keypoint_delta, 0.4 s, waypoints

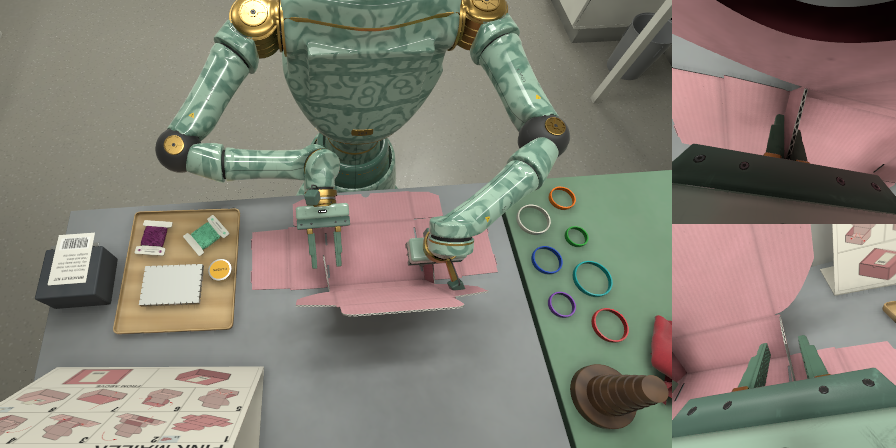R -7 840 329, 9 42 -90, -99 0 -10, 40. L 213 881 349, -1 99 16, -100 0 -8, 2. Base. Camera 911, 1 89 45, 100 -2 0

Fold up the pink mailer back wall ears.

R489475532522530525517517504 L497507528511503455502503454 B500500500
